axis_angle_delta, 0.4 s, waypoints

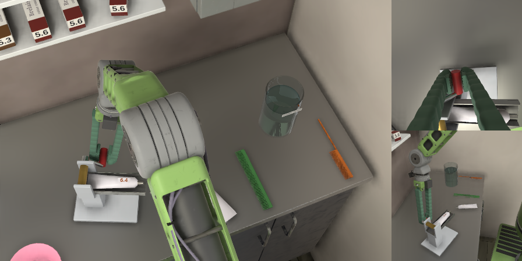R 283 -616 120, 23 5 -97, -96 20 -21, 18. Camera 174 50 1388, -10 -48 -87, -98 18 1

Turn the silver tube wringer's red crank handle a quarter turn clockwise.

position: -1.4 0.3 2.5; rotation: 0.22 0.93 -0.30 0.2; gripper: 1.7
